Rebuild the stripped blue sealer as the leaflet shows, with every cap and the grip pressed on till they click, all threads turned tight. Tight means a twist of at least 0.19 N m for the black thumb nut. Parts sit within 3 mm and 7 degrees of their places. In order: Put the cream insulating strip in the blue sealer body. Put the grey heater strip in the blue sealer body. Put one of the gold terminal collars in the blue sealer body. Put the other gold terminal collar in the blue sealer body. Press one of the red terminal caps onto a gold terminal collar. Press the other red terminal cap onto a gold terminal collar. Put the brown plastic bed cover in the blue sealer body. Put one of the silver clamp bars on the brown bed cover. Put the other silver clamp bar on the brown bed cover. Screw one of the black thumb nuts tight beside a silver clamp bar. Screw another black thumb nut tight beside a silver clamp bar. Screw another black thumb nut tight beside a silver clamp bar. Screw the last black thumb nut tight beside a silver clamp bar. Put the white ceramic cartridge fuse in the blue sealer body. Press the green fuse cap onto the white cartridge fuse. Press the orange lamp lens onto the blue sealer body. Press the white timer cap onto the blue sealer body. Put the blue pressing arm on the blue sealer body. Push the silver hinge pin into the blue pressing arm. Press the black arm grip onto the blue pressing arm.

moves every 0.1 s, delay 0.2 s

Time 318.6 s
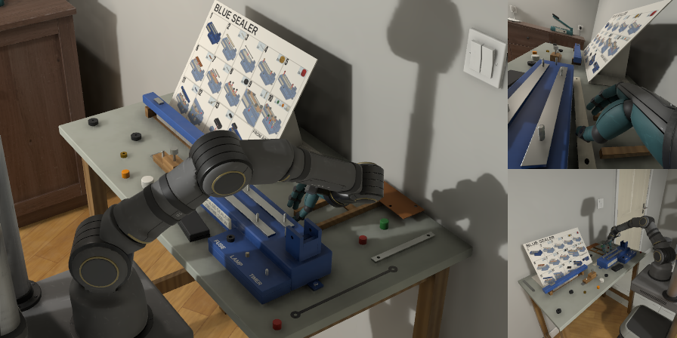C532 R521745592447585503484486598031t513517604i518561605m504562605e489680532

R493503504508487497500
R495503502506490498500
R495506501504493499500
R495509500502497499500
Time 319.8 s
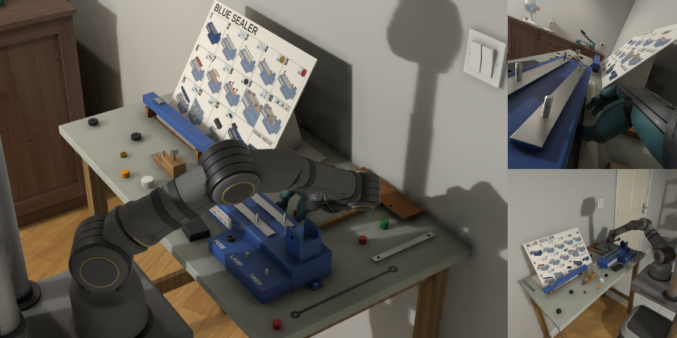C532 R517751594451587503465477591031t514517604i518561605m504562605e492684533

R505501503
R505501503t496499500
hold
Rt495498500
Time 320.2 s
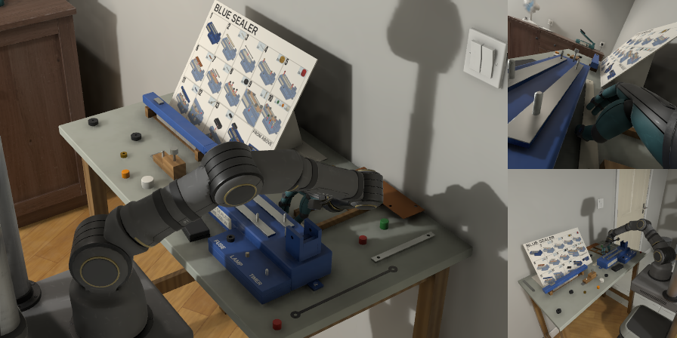C532 R519751595450587503465477591031t515518604i518561605m504562605e493686534

hold
R501500501t494498500
hold
Rt493498500
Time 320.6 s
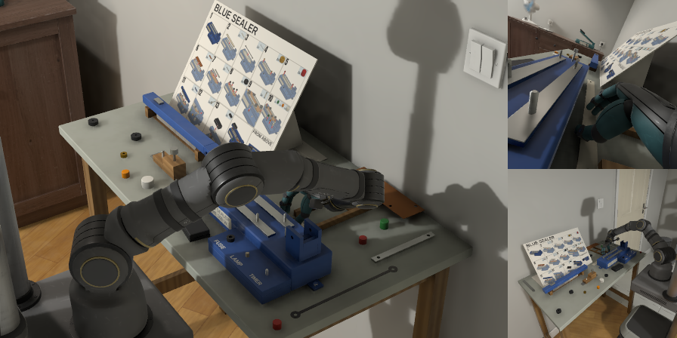C532 R519751596450587503465477591031t515518604i518561605m504562605e493686535

hold
R501501500
hold
Rt494498500
